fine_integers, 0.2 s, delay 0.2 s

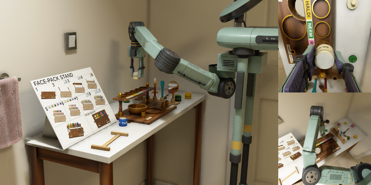R 673 66 1005, 0 0 -100, 100 -6 0, 38. Base. Camera -208 1742 1324, 45 -87 -22, -89 -46 0
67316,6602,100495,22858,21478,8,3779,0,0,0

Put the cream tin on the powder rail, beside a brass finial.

67462,16227,99464,22404,21998,28,2834,-11,21,0
